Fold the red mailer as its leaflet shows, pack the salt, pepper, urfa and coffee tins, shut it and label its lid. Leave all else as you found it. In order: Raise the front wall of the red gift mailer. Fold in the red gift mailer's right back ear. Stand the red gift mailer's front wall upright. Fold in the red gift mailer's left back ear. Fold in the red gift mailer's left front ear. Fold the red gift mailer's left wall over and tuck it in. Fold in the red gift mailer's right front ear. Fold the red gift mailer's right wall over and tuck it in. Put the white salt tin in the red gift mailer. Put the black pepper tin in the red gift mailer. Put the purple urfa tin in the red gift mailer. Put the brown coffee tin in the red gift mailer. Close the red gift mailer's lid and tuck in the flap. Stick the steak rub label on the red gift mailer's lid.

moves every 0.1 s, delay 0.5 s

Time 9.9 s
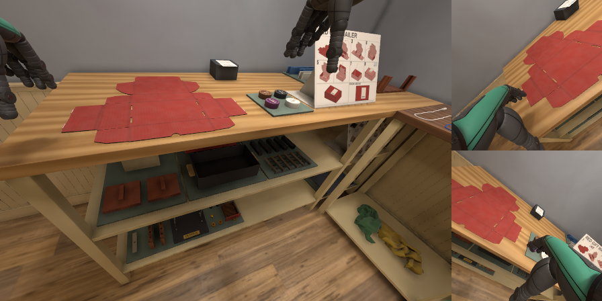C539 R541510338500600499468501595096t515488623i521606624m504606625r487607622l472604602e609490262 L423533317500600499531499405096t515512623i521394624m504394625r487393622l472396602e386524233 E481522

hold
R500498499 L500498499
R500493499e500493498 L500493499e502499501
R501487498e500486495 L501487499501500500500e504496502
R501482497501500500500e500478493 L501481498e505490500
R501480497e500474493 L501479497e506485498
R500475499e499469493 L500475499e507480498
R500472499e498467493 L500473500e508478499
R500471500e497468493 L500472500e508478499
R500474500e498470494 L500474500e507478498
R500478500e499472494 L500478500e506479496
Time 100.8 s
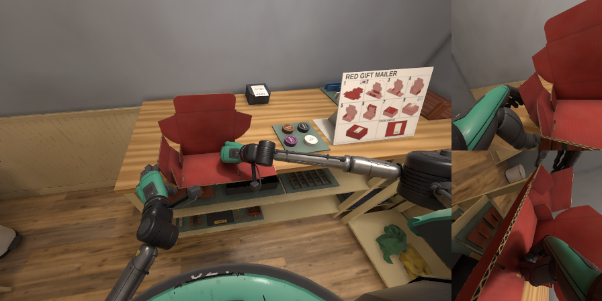C548 R506631357505580560400499509000t514538624i520550624m505549624r488548620l473550609e598563291 L453616322500581559562546436069t515495624i519411625m504411625r487410622l473409608e430600203 E491547

L476510495503516497500i504503500e446473482
L472507496501519494500e438466488
L473506497499519492500i500499499e439462496
L475505499497518491500i499498499e444460502
L476504497497517491500i498497499e451457503
L477502491497515491500i498496500
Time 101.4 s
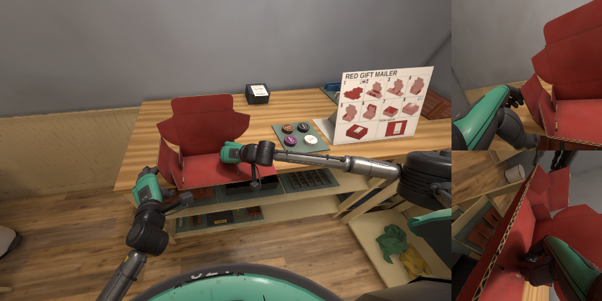C548 R505631356504580560400498509000t514538624i521550624m505550624r488548620l473549609e597564291 L450618320507579561557547433067t515495624i524416626m504411625r487410622l473409608e424597199 E491547

L480500481498512493500
L485496469i498498500
L491495469499502499500
L497497482
L499499496
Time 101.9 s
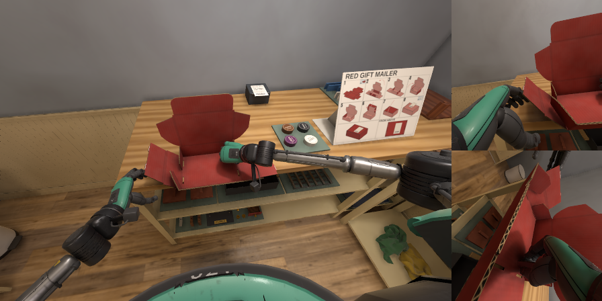C548 R505631356504580560400498509000t514538624i521550624m505550624r488548620l473549609e598564291 L438620317536577552540538417068t515495624i524414625m504411625r487410622l473409608e396579197 E491547

hold
hold
L505492509502502507500
L510483516504504515500
L513478521505505519500
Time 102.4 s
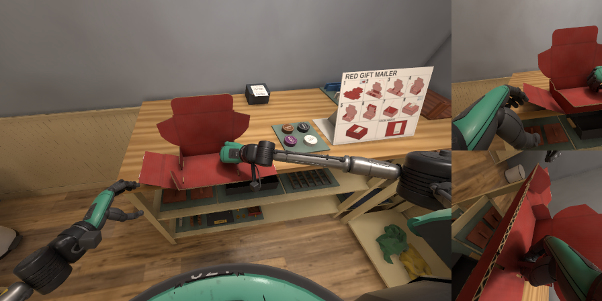C548 R505631357504580560400498509000t514538624i521550624m505550624r488548620l473549609e597564291 L433618306544576548535535413069t515495624i521411625m504411625r487410622l473409608e391564187 E491547

L512478521504505519500
L512478521504505519500
L513478521505506519500
L515478524505506518500
L517478527504505517500
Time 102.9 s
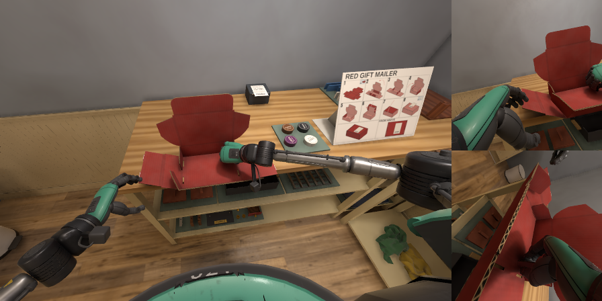C548 R505631356504580560400498509000t514538624i521550624m505550624r488548620l473549609e597564291 L435614309536579549527542413069t515495624i521411625m504411625r487410622l473409608e389564191 E491547

L519480531503503514500
L522483534503502510500
L523486536502502505500
L523489535
L522491535
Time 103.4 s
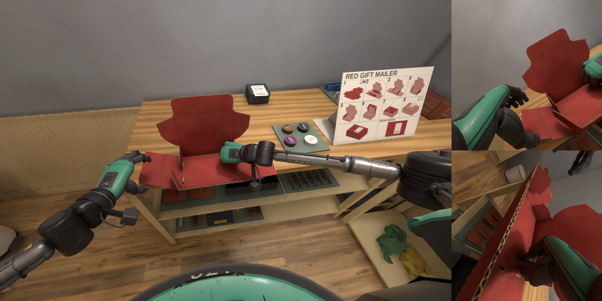C548 R505631356504580560400499509000t514538624i521550624m505550624r488548620l473549609e598564291 L441603321513583553502554416069t515495624i521411625m504411625r487410622l473409608e382564207 E491547

L521492534
L516493533
L510496532e514506530
L502498532
L497501530
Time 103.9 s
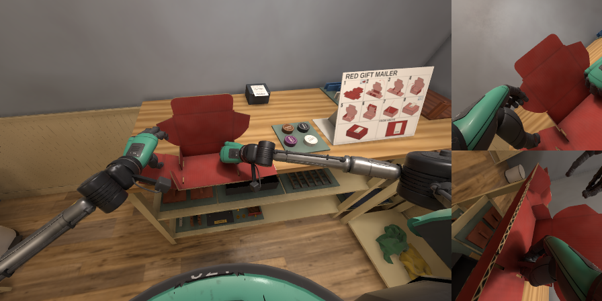C548 R505631356504580560400498509000t514538624i521550624m505550624r488548620l473549609e597564291 L452596337504583556493556417069t515495624i521411625m504411625r487410622l473409608e389578226 E491547

L495502529
L495505527r500498499
L495506526
L496507521m500499501r500496500
L499502503
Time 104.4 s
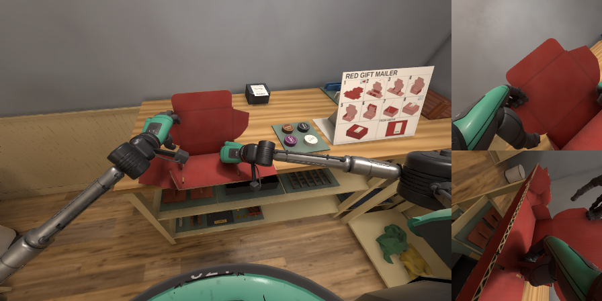C548 R505631356504580560400498509000t514538624i521550624m505550624r488548620l473549609e597564291 L458593353505583556493556417069t515495624i521411625m504411625r488412622l473409608e398584243 E491547

L502498482m499498501
L504495469
L501497465
L491501462r499499500e479491469
L480507458r500501500
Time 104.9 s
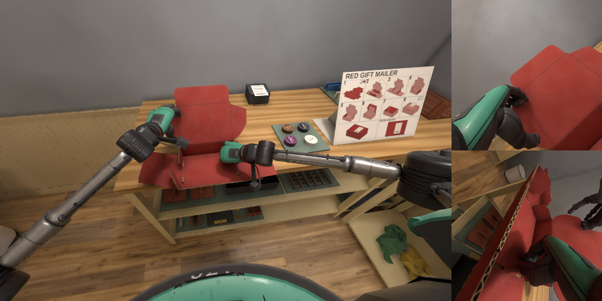C548 R505631356504580560400498509000t514538624i521550624m505550624r488549620l473549609e597564291 L456596365505583556493556418069t515495624i521411625m504412625r488411621l473409608e402584250 E491547

L473511456
L470513456
L470513457
L471513458499499498500
L474515461498498493500e480455460
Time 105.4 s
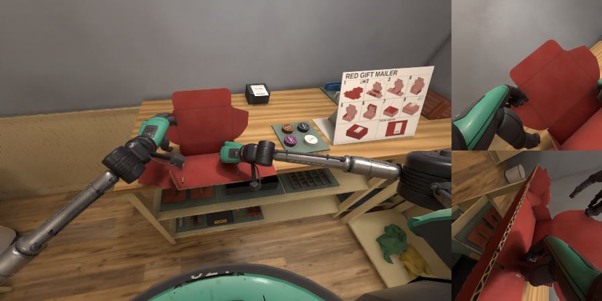C548 R505631356504580560400498509000t514538624i521550624m505550624r488549620l473549609e597564291 L455594348505583556493557418070t515495624i521411625m503410626r487409622l473409608e396584240 E491547

L477516465497497488500e484454468
L483516472496496485500e491466474
L488514478496495483500e501485474
L490513483496495482500e509499472
L491513486496495482500e513506470
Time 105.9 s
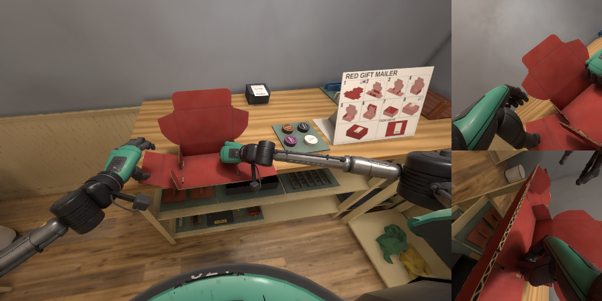C548 R505631356504580560400498509000t514538624i521550624m505550624r488548620l473549609e598564291 L440600326506583556495556418070t515495624i521411625m503410626r488410622l473409608e383568216 E491547

L491513487497494482500e516508471
L491513487497494483500e518510472
L492513486496495483500
L492514486496495482500
L492517487496495482500
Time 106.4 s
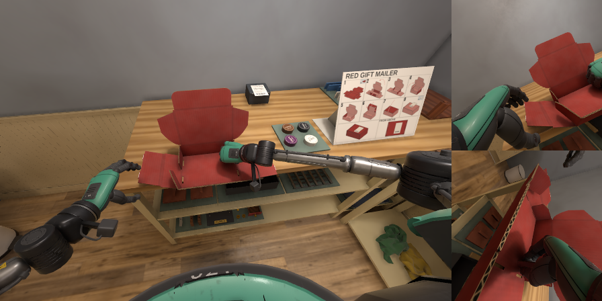C548 R505631356504580560400498509000t514538624i521550624m505550624r488549620l473549609e598564291 L434607312525581552516550415070t515495624i521411625m503410626r488410622l473409608e380556200 E491547

L492523489497495483500
L494532496498496489500
L496538502499498494500
R500514496 L499527504
L500511502499500500500
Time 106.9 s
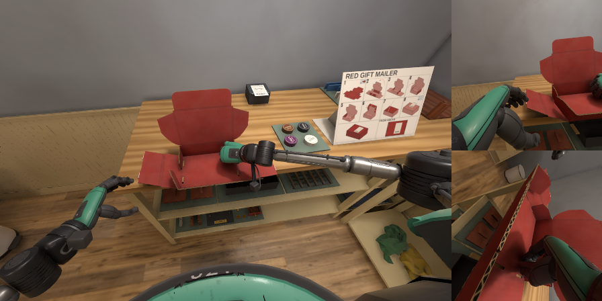C548 R505631356504580560400498509000t514538624i521550624m505550624r488548620l473549609e598564291 L431613305545573551538536415070t515495624i521411625m503410626r488410622l473409608e389560186 E491547

hold
hold
hold
hold
L499500501
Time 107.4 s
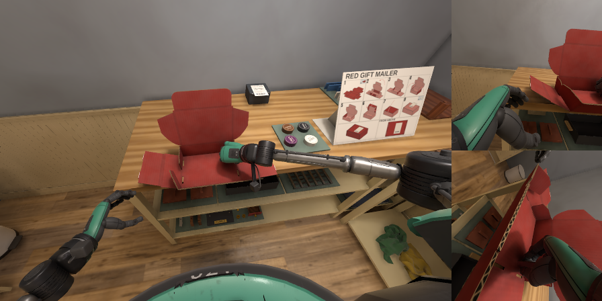C548 R505631356504580560400498509000t514538624i521550624m505550624r488548620l473549609e598564291 L429627303553567552547528416070t515495624i521411625m503410626r488410622l473409608e400571182 E491547

L499500500
hold
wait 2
L503502515500501500500
L506502528
L510499535500502503500
